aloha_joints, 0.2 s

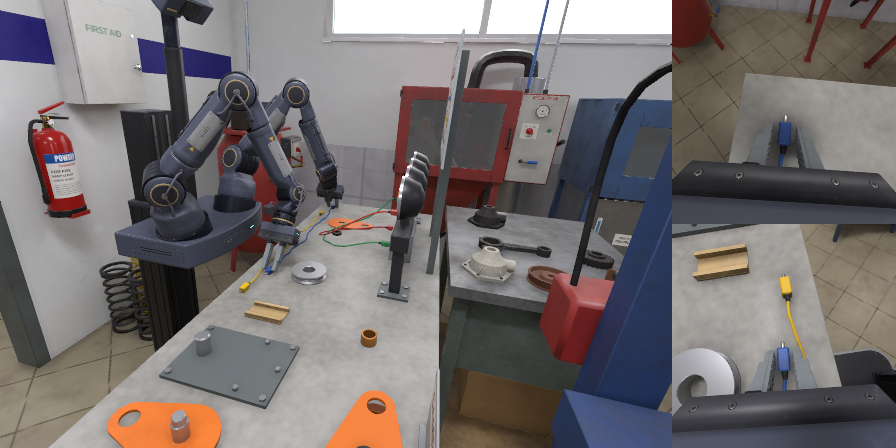R joints -37 50 -19 114 -44 54 154, 375 -183 21, -4 -57 -82, -100 7 0, 22. L joints -13 41 -44 118 -68 26 134, 372 452 19, -1 57 -82, 100 1 -1, 29. Torso joints 539. Base. Camera 781 -970 490, -25 90 -36, 96 28 4
[-0.235, 0.714, -0.775, 2.058, -1.191, 0.459, 2.345, 0.26, -0.645, 0.881, -0.328, 1.989, -0.767, 0.937, 2.692, 0.20, 0.539, 0.000, 0.000, 0.000]

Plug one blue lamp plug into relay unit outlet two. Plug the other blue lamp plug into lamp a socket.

[-0.234, 0.720, -0.775, 2.058, -1.195, 0.454, 2.352, 0.26, -0.643, 0.884, -0.330, 1.988, -0.768, 0.932, 2.692, 0.20, 0.539, 0.000, 0.000, 0.000]
